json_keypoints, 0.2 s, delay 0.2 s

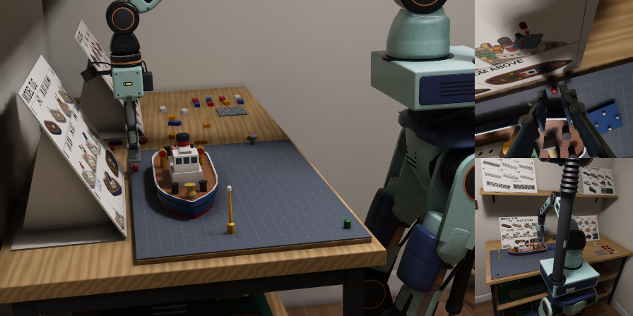R 640 -31 878, 0 0 -100, -1 -100 0, 23. Base. Camera 646 1595 1321, -13 -95 -28, -99 15 -4
{"arm": {"points": [640.6, -30.9, 998.5, 640.2, -9.1, 878.5, 639.8, -52.4, 878.5]}, "base": [0.0, 0.0, 0.000]}

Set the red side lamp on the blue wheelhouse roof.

{"arm": {"points": [639.8, -31.1, 992.4, 639.7, -9.4, 872.4, 639.3, -52.7, 872.4]}, "base": [0.1, 0.0, 0.000]}
